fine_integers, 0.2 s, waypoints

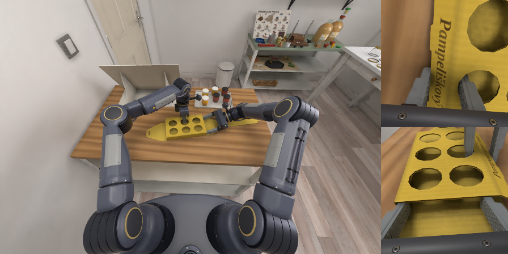R 536 -81 16, -15 90 -40, 99 16 0, 94. L 590 40 15, 0 0 -100, -99 -16 0, 34. Base. Head 0 52. Camera 48 0 630, 61 0 -79, 0 -100 0
53623,-8131,1640,-13611,-16001,-8930,9380,59030,4014,1502,-23920,20332,-34,3443,0,0,0,7,9078

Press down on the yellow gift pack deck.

53508,-8198,720,-13757,-16193,-8803,9344,59032,3989,1334,-23912,20388,-32,2629,-4,20,2,12,9077
